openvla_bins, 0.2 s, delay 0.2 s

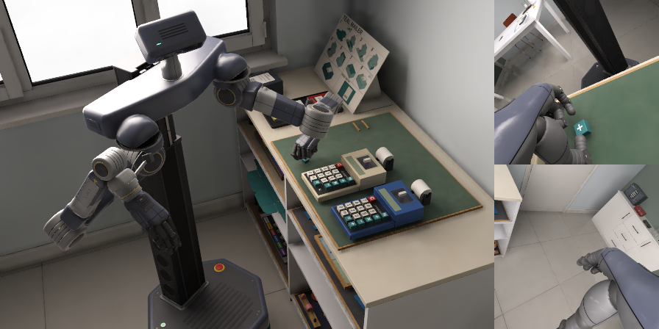R -230 188 1540, 8 78 62, 80 32 -50, 96, tips 15 -12 123, 21 106 124, 4 106 125, -13 107 122, -28 104 102. L 222 -26 2223, 7 78 62, 83 -39 40, 19, tips 17 -23 106, 17 -71 107, 7 -43 74, -10 -40 66, -21 -39 59. Base. Camera 1406, -7 -78 -62

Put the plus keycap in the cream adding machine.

128 128 128 128 128 128 255 128 128 128 128 128 128 128 128 128 128 128 128 128 128 128 129 133 131 128 128 126 33 128 124 128 128 132 128 128 128 128 128 128 128 128 128 128 128 128 128
